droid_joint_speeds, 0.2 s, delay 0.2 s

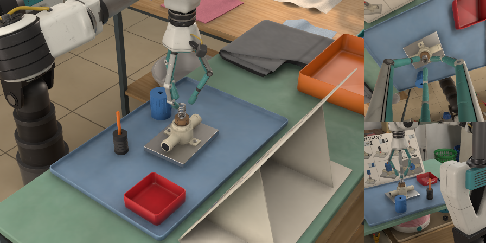R joints 111 22 -89 111 107 -92 -125, 506 31 135, -1 -1 -100, -83 -56 2, 32, tips 0 -22 200, 19 12 199, -19 12 200. Torso joints 280. Camera 1081 -842 843, -44 67 -59, 84 54 -1

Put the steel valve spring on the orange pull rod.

[-0.01, 0.00, 0.00, 0.02, -0.02, 0.01, 0.01, 0.82, 0.000, 0.000, 0.000, 0.000, 0.000, 0.000, 0.000, 0.000, 0.000, 0.000]
